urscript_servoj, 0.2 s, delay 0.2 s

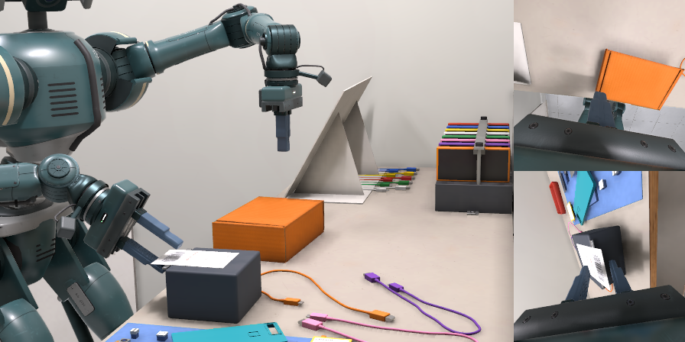R joints 10 68 -25 123 -155 44 -42, 505 -312 81, 84 12 -54, -53 -9 -84, 36. L joints 111 33 -108 90 -72 83 -124, 500 152 174, 0 -1 -100, 5 -100 1, 0. Torso joints 361. Base. Camera 1143 -1318 432, -42 89 -19, 90 43 -3
servoj([0.1718, 1.1932, -0.4354, 2.1511, -2.7046, 0.7755, -0.7340]) # right
rq_move(172) # right
servoj([1.9363, 0.5751, -1.8877, 1.5661, -1.2575, 1.4552, -2.1662]) # left
rq_move(255) # left
set_torso([0.361])
set_base([0.000, 0.000, 0.0000])

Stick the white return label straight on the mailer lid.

servoj([0.1825, 1.2020, -0.4323, 2.1589, -2.6861, 0.7852, -0.7375]) # right
rq_move(204) # right
rq_move(254) # left
set_base([0.000, 0.000, -0.0004])
